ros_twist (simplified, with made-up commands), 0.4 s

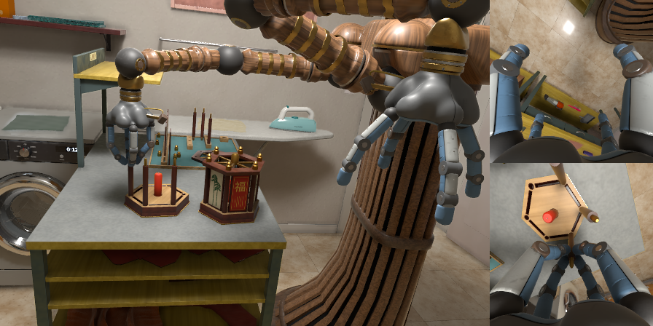R 791 157 152, 0 0 -100, 93 37 0, 14, tips 0 -16 178, 16 0 178, 0 17 178, -17 0 178. L 202 656 340, 0 0 -100, 0 -100 0, 195, tips 0 110 179, 110 0 179, 0 -110 179, -110 0 179. Base. Camera 512 1218 544, -6 -94 -33, -99 2 10

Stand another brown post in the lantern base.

right_twist: {linear: {x: -0.001, y: -0.001, z: 0.062}, angular: {x: 0.00, y: 0.00, z: 0.00}}
right_gripper: {position: 0.027}
right_thumb: {thumb_x: 0.000, thumb_y: -0.016, thumb_z: 0.003}
right_index: {index_x: 0.019, index_y: 0.000, index_z: 0.003}
right_middle: {middle_x: 0.000, middle_y: 0.017, middle_z: 0.003}
right_ring: {ring_x: -0.017, ring_y: 0.000, ring_z: 0.003}
left_twist: {linear: {x: -0.001, y: 0.000, z: 0.000}, angular: {x: 0.00, y: 0.00, z: 0.00}}
left_gripper: {position: 0.195}
left_thumb: {thumb_x: 0.000, thumb_y: 0.000, thumb_z: 0.000}
left_index: {index_x: 0.000, index_y: 0.000, index_z: 0.000}
left_middle: {middle_x: 0.000, middle_y: 0.000, middle_z: 0.000}
left_ring: {ring_x: 0.000, ring_y: 0.000, ring_z: 0.000}
cmd_vel: {linear: {x: 0.000, y: 0.000}, angular: {z: 0.000}}
